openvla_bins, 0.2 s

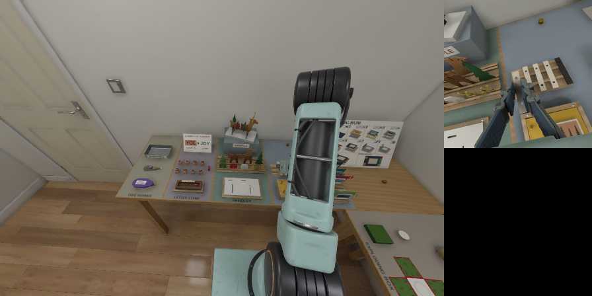R 338 105 852, 3 9 100, 100 4 -4, 15. Base. Camera 780, 0 -71 -71

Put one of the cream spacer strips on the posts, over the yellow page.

132 146 100 128 128 127 16 128 128 128
